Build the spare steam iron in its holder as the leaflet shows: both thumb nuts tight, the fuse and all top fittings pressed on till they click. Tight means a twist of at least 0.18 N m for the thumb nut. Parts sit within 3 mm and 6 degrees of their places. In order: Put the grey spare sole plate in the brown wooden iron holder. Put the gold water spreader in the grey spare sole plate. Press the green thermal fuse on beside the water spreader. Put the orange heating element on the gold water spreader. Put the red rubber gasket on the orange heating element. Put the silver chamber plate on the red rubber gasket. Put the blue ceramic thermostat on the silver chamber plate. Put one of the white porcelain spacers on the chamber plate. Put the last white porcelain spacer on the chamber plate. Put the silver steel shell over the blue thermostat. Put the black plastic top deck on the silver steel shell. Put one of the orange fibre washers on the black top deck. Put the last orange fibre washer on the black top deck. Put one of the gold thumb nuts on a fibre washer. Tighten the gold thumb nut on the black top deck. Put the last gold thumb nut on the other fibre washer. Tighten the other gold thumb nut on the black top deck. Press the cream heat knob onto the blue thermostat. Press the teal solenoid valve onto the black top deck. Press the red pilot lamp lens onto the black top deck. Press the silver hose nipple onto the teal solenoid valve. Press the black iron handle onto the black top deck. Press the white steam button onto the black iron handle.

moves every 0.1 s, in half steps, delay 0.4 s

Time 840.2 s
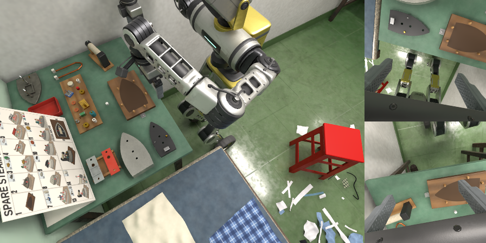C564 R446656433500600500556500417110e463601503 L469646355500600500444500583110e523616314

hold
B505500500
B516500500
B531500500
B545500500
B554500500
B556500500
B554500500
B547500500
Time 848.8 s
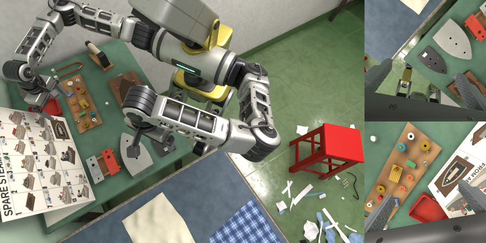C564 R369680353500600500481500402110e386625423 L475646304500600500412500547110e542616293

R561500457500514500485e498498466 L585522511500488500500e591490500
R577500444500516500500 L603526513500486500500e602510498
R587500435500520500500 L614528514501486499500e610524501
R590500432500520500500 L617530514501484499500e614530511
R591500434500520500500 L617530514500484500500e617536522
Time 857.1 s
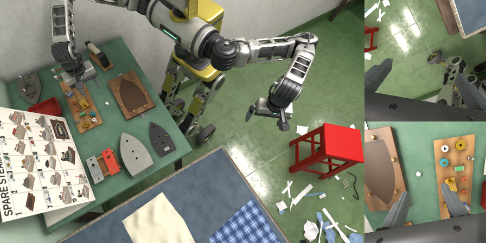C564 R398680370500600500419500441054e392612443 L572681334500600500401500516110e609644397

B499500531
R500502497 L500500500 B500500544
R501500499 L501500501 B501500554
B501500562
R500500497 B500500568
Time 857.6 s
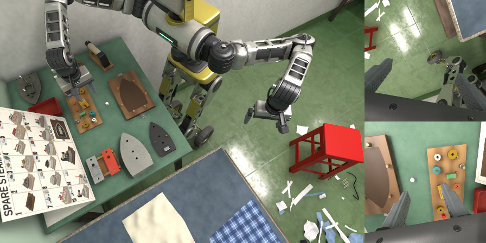C564 R397680365500600500421500439054e387612435 L572681334500600500401500513110e605644395

L501500501 B500500573
B500500575
B500500574
B500500571
B500500566
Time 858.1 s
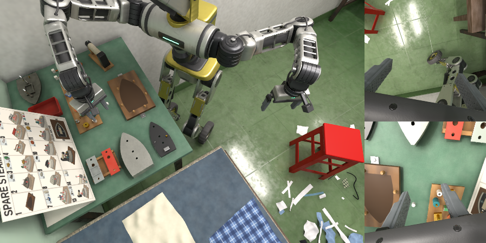C564 R414680344500600500435500424054e389612411 L591681351500600500400500492110e610644418

B500500559
B500500549
L499500499 B500500538
R499500501 B500500526
B500500513
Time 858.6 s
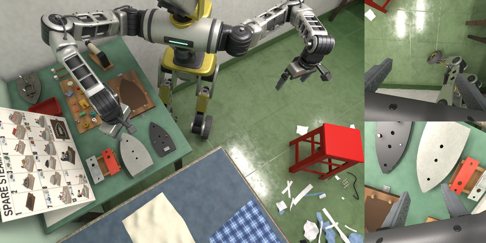C564 R441680324500600500459500409054e399612382 L609681380500600500406500465110e609644450

R497500500 L500500497
hold
hold
hold
R486502508500502500500
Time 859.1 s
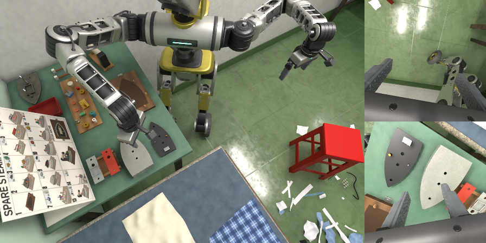C564 R455680318500600500471500404054e406612369 L615681394500600500412500453110e606644464

R468502516500504500500
R445504529500508500500
R425506540500510500500
R408508548500512500500
R399508553500514500500e428512575
